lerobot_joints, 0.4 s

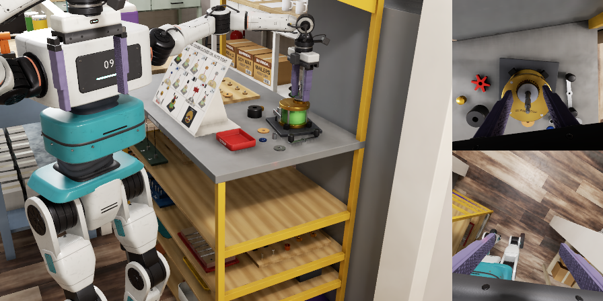R joints 130 42 -89 94 -56 115 -121, 385 -215 390, 0 0 -100, 0 -100 0, 128. L joints 53 101 -58 66 -83 89 -144, 263 730 125, 0 0 -100, 93 -36 0, 60. Torso joints 390. Base. Camera 1231 -768 727, -60 68 -43, 75 67 1
{"right_j1.pos": 130.3, "right_j2.pos": 42.5, "right_j3.pos": -88.5, "right_j4.pos": 93.6, "right_j5.pos": -56.1, "right_j6.pos": 115.1, "right_j7.pos": -120.7, "right_grip.pos": 100, "left_j1.pos": 53.3, "left_j2.pos": 100.7, "left_j3.pos": -58.0, "left_j4.pos": 65.9, "left_j5.pos": -82.7, "left_j6.pos": 88.9, "left_j7.pos": -143.9, "left_grip.pos": 47, "t1.pos": 389.9, "forward.pos": 0.0, "left.pos": 0.0, "turn_left.pos": 0.0}

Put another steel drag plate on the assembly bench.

{"right_j1.pos": 130.3, "right_j2.pos": 42.5, "right_j3.pos": -88.5, "right_j4.pos": 93.6, "right_j5.pos": -56.1, "right_j6.pos": 115.1, "right_j7.pos": -120.7, "right_grip.pos": 100, "left_j1.pos": 53.3, "left_j2.pos": 100.6, "left_j3.pos": -57.9, "left_j4.pos": 65.8, "left_j5.pos": -82.8, "left_j6.pos": 88.9, "left_j7.pos": -143.9, "left_grip.pos": 23, "t1.pos": 389.9, "forward.pos": 0.0, "left.pos": 0.0, "turn_left.pos": 0.0}
